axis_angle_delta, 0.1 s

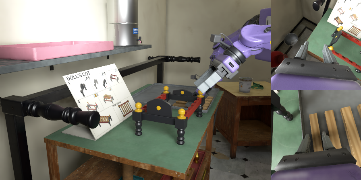R 417 -286 790, 53 -29 -80, -48 -88 0, 41. L 542 259 1027, 70 -10 -71, -14 -99 0, 50. Base. Camera 793 993 1204, -5 -97 -25, -100 5 -1

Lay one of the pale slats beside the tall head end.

right position: 0.1 -0.1 -0.5; rotation: 0.67 0.11 -0.73 0.5
